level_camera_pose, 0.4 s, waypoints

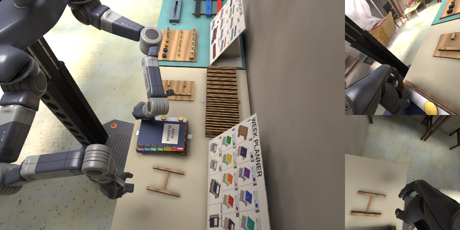R -195 770 226, 34 82 46, -48 57 -66, 29, tips 14 25 124, 23 68 126, 7 69 125, -10 40 66, -22 39 59. L -160 869 557, 1 100 0, 77 -1 -64, 9, tips 20 -30 106, 18 -64 107, 7 -45 63, -10 -43 56, -22 -42 51. Base. Camera 956, -4 84 55, 100 5 0
R451692307534582546452557434029t500500500i500500500m500500500r500500500l500500500 L460717389501600500577499436009t500500500i500500500m500500500r500500500l500500500 B500500500

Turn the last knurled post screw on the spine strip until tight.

R451693307534582546452557434029r500500499 L460717389500600500576500435014t499503500i499497500l501501500
